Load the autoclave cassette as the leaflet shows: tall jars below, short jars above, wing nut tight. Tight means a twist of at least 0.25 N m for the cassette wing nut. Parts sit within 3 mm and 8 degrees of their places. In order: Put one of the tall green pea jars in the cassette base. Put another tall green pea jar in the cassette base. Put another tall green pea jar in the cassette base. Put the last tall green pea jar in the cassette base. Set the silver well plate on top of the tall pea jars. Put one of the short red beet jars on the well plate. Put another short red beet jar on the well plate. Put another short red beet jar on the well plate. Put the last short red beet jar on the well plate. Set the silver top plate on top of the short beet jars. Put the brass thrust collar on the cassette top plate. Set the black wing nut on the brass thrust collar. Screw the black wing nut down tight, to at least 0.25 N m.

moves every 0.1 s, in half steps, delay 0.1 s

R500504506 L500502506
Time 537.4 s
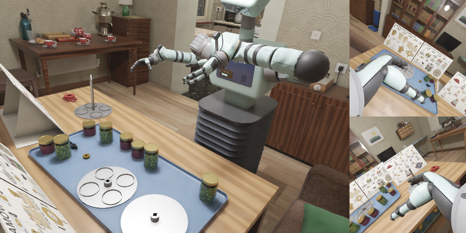C527 R461598569500529404401511503080t513490603i518589604m503590605e548597643 L514566464409537520510474596081t513510603i518411604m503411605e596541423

B500494496
B501481485
B501465470
B501451457
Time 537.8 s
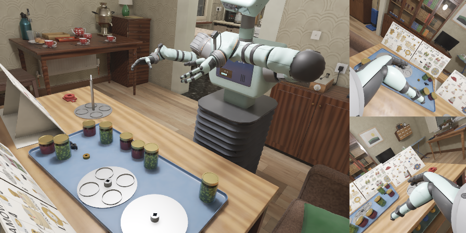C527 R459597575497529404401510506080t513490603i518589604m503590605e548597645 L510565469410537523513474596081t513510603i518411604m503411605e592541424

B501445450
R506498496 B501446448
B501451451
B501460458
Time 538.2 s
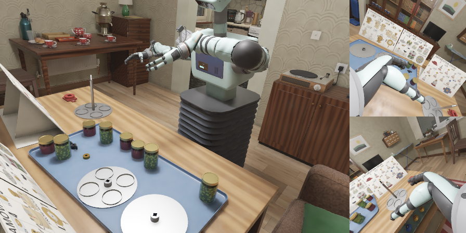C527 R444599612483529406403512521080t513490603i518589604m503590605e546596666 L478566499415538536527474593081t513510603i518411604m503411605e560542439

L510500494 B500471470
B500485485
B502491491
B505484483
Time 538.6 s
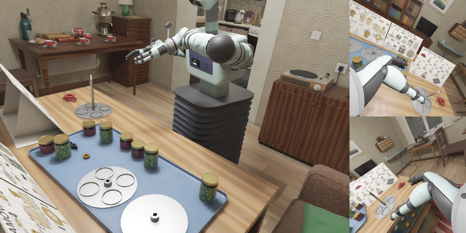C527 R442598630476529407405511528080t513490603i518589604m503590605e547596678 L467566515418538542534474590081t513510603i518411604m503411605e541543450

B509470470
B513457459
R486514518 B515449452
B515446449
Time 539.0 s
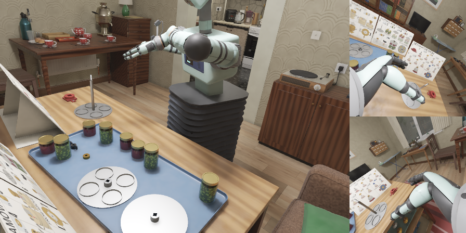C527 R437597650467530411408511538080t513490603i518589604m503590605e545596687 L450566533422537551543473586081t513510603i518411604m503411605e520543461

B514450452
B512459460
B508472472
B504486487
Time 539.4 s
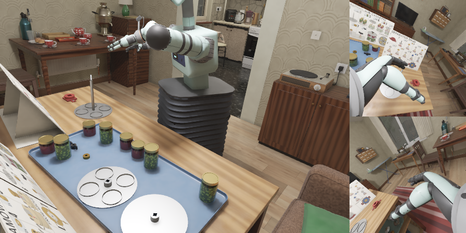C527 R432598681455529416414511550080t513490603i518589604m503590605e545596703 L429566564430538560554474580081t513510603i518411604m503411605e488542482

hold
hold
hold
hold
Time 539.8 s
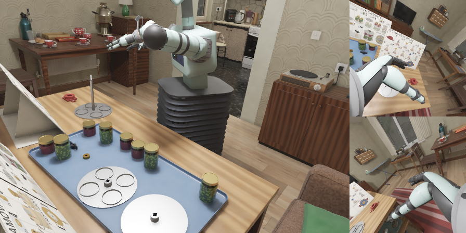C527 R432597683454529416415511551080t513490603i518589604m503590605e546596706 L429566565430537561555473579081t513510603i518411604m503411605e483543486

hold
hold
hold
hold
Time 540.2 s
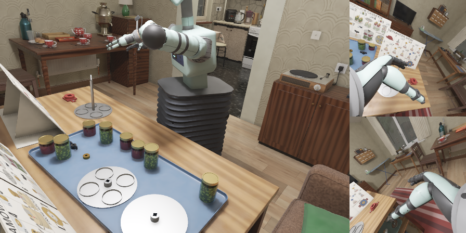C527 R432598684454529416415511551080t513490603i518589604m503590605e545596706 L428566566430537561555474579081t513510603i518411604m503411605e483542487

hold
L500500498504498500500
L498496494512494502500
L494492490522490504500
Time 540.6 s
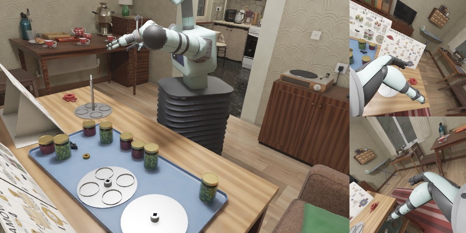C527 R432598683454529416415511551080t513490603i518589604m503590605e545596706 L428565565430536561554472579081t513510603i518411604m503411605e483543487

L490488482530486506500e506520490
L488484474540480508500e508530484
L484482466550474508500e510532482
L482480456560470512500e514536482
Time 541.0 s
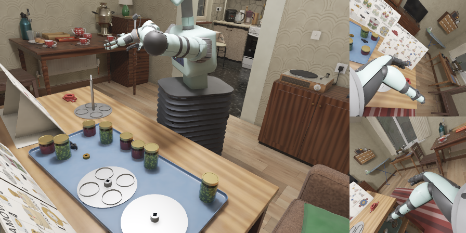C527 R432598683454529416415511551080t513490603i518589604m503590605e545596706 L425561561421517559546453576081t513510603i518411604m503411605e484547484

L482480444568466514500e520544476
L484480432576462516500e524548474
L484482416582458520500e530552474
L488486402588456522500e536554474
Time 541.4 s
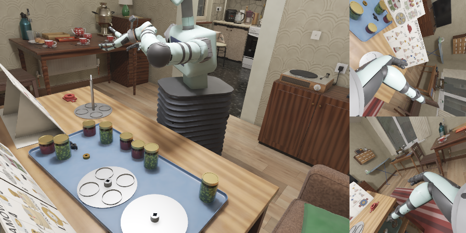C527 R432598683454529416415511551080t513490603i518589604m503590605e545596706 L420556547408482534535422552081t513510603i518411604m503411605e488557479

L494490388594452526500e542556474
L504498376596448532500e546558476
L514506366598446538500
L524512356600444544500
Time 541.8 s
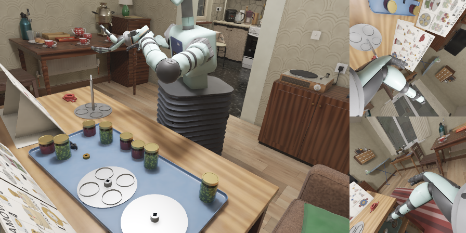C527 R432598683454529416415511551080t513490603i518589604m503590605e545596706 L419553520412458477543410503081t513510603i518411604m503410605e498570473

L538518352598444550500e566550482
L552524352594444558500e574546484
L564526354590444566500e576542488
L574526356584444574500e580536492
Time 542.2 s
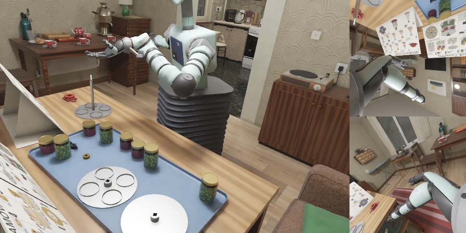C527 R432598683454529416414511551080t513490603i518589604m503590605e545596706 L429557485451470418580446472081t513510603i518411604m503410605e514581469

L586526360574446580500e584530496
L598526360566446584500e592524498
L612534358560448580500e600518504
L622544358552450566500e604514510
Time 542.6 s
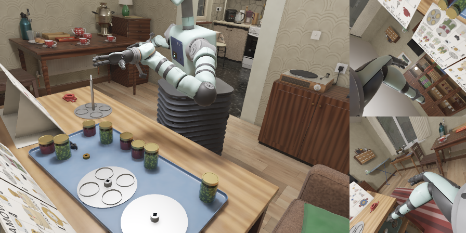C527 R432598683454529416414511551080t513490603i518589604m503590605e545596706 L453565449499513401598521502081t513510603i518411604m503410605e540589468

L630556364550452550500e600510516
L638566376554456540500e600504522
L646566394558458540500e598496526
L650558414558454552500e592488530
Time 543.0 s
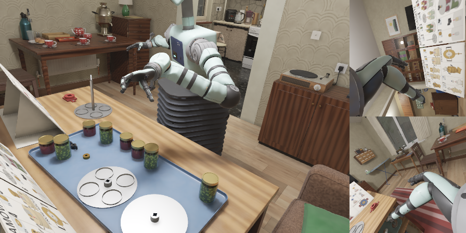C527 R432598683454529416414511551080t513490603i518589604m503590605e545596706 L479577425517549414582541540081t513510603i518411604m503410605e558590471

L648544432556450568500e588480534
L642528448552444580500e588474538
L626516462544442586500e576466536
L606506472536442584500e566464534
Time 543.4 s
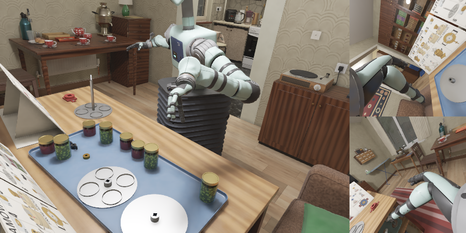C527 R432598683454529416414511551080t513490603i518589604m503590605e545596706 L510587412505585448533548581081t513510603i518411604m503410605e579587479

L588496478528446578500e554462530
L578490482520450570500e542466526
L568484486516452564500e540466526
L560480488512456556500e532466520
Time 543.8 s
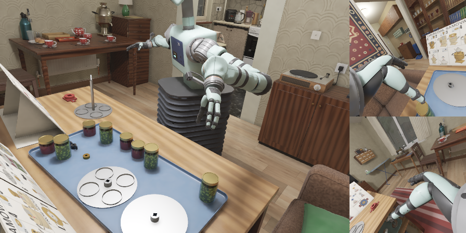C527 R432598683454529416415511551080t513490603i518589604m503590605e545596706 L528585407471587461473532591081t513510603i518411604m503410605e592580486

L552480490510462550500e526466520
L544480492506466542500e522468516
L538482494504472534500e516476514
L530484496502478528500e514478512
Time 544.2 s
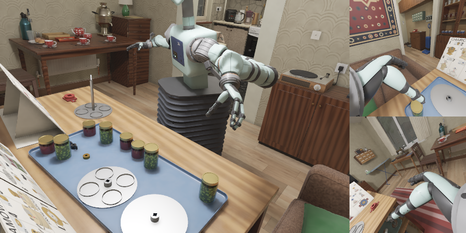C527 R432597683454529416415511551080t513490603i518589604m503590605e545596706 L540579404451575455439508579081t513510603i518411604m503410605e599572492

L520488498502484520500e508488508
L514490498502490512500e506486504
L506498500500494506500
hold
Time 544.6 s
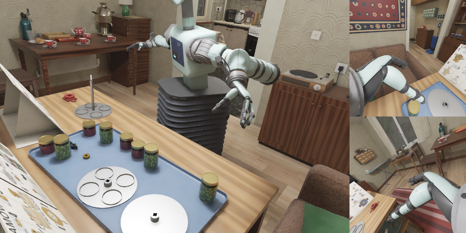C527 R432597683454529416415511551080t513490603i518589604m503590605e545596706 L543577404447570451432500573081t513510603i518411604m503410605e600570493

hold
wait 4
L498502502
hold
hold
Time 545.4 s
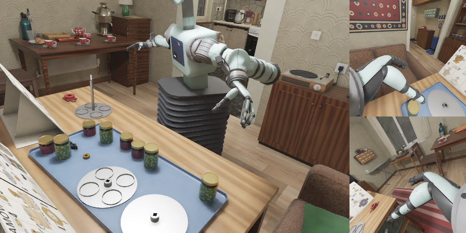C527 R432597683454529416415511551080t513490603i518589604m503590605e545596706 L543577404448569451432500573081t513510603i518411604m503410605e600570493

hold
L500522502t500495501i500505501m500505500e496524500
L500546502e494546502
L500566500i500505501m500505500e498546506
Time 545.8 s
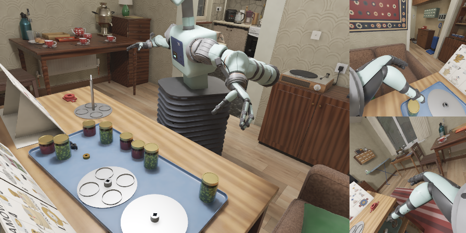C527 R432598683454529416415511551080t513490603i518589604m503590605e545596706 L543580404448569451432500573081t513508604i518414605m503413605e600572493

L500580500t500495500i500504500m500505500
L500594502t500495501i500503501m500501500
L500596502t500483501i500510501m500505500
L500594500t500497500i500501500m500501500
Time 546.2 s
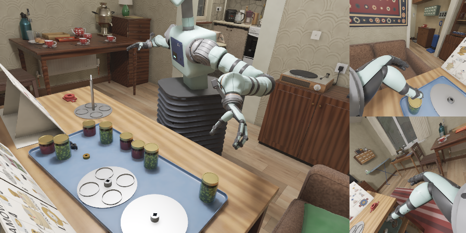C527 R432597683454529416415511551080t513490603i518589604m503590605e545596706 L543598404448569451432500573071t513502605i518419606m503417605e599583496

L500588500t500488500i500507500m500505500
L498572502t500508499i500496499m500501500e496526512
L498552502t500507499m500499500e496514506
L500528502m500499500e498508504
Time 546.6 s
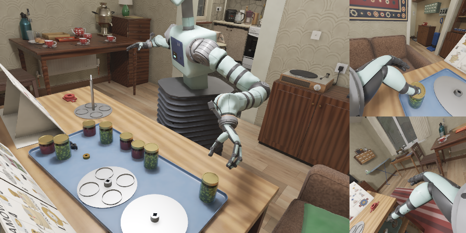C527 R432597683454529416414511551080t513490603i518589604m503590605e545596706 L542615404448569451432500573061t513496605i518423606m504421605e598593499

Lm500499500e502500502
hold
hold
L496518498
L492536494
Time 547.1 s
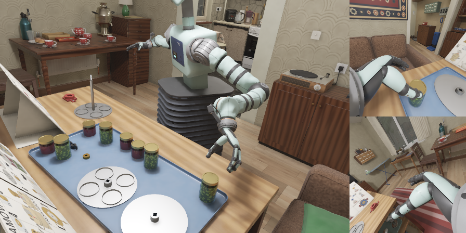C527 R432598683454529416415511551080t513490603i518589604m503590605e545596706 L543617404448569451432500573070t513502604i518420605m504419605e597594499

L488548490500502500500
L488554488
L488552490
L488544492
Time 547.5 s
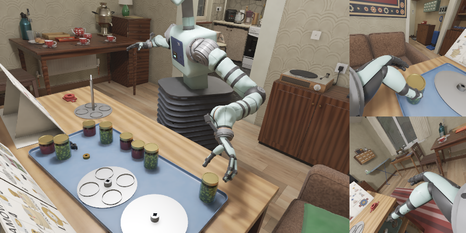C527 R432598683454529416415511551080t513490603i518589604m503590605e545596706 L540627402447570451432500574070t513502604i518420605m504419605e594600499

L490532494
L494522496
L498512498
hold
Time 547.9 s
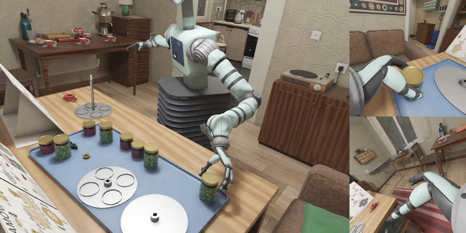C527 R432598683454529416415511551080t513490603i518589604m503590605e545596706 L538634400447569451432500574070t513502604i518420605m504419605e590604498

hold
hold
L498500500e494510504
Le474546516
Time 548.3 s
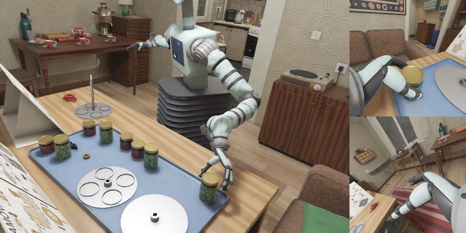C527 R432598683454529416415511551080t513490603i518589604m503590605e545596706 L538635400447570451432500574070t513502604i518420605m504419605e590604498

L500500500e452572526
Le436578528
Le426572526
Le422562520
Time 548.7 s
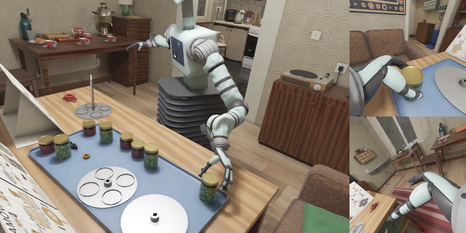C527 R432598683454529416415511551080t513490603i518589604m503590605e545596706 L538634400447570452432500574070t513502604i518420605m504419605e580617503

Le446538510
hold
hold
hold
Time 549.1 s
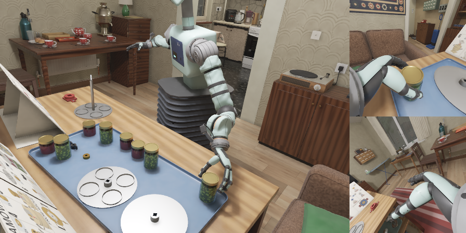C527 R432598683454529416415511551080t513490603i518589604m503590605e545596706 L538634400447570451432500574070t513502604i518420605m504419605e569626506

Lt500494500i500504500m500504500
Lt500489500i500510500m500510500
Lt500487500i500511500m500512500
Lt500487500i500511500m500512500
Lt500501500i500511500m500512500
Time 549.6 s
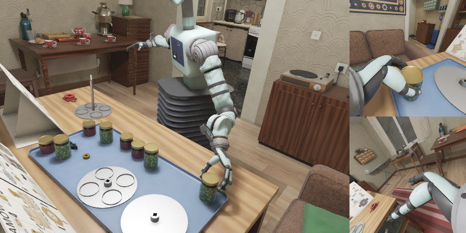C527 R432598683454529416415511551080t513490603i518589604m503590605e545596706 L538634400447570451432500574053t513494604i518428605m504428605e569626506

Lt500495500i500503500m500501500
L500504502t500485499i500506499m500501499
Lt501473497i500507499m500501499
L500498500t501477497i499510499m500504499
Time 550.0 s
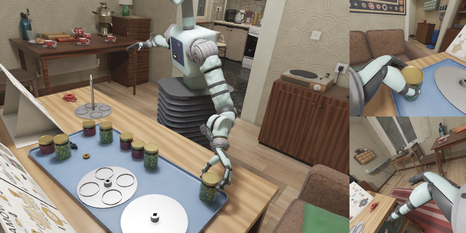C527 R432598683454529416415511551080t513490603i518589604m503590605e545596706 L538634400447569451432500574049t513493604i518432606m504431606e569626506

L500490500t501478496i499514498m500508498
L500476500m500509498
L500454502i500515498
L494438506
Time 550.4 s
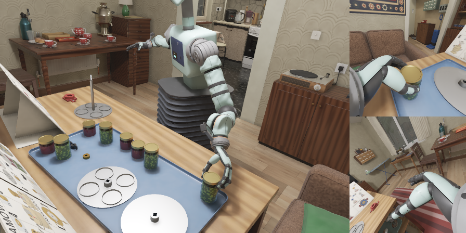C527 R432597683454529416415511551080t513490603i518589604m503590605e545596706 L538632400447570451432500573047t512490605i517430605m503430605e570626506

L482432516500504500500
L468436530500508500500
L450446544500512500500e496496492
L436458554500516500500e492500496
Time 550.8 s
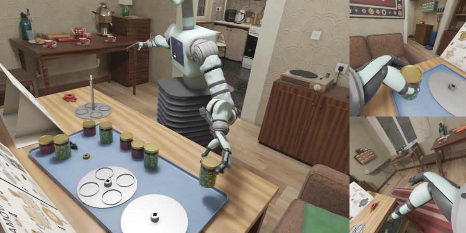C527 R432597683454529416415511551080t513490603i518589604m503590605e545596706 L534618404446570453434500575047t512490604i518431605m503430605e569624503

L426466560500518500500e484506498
L422470564500518500500e478508496
L422472566500518502500e476508494
L422472566500518502500e472506492
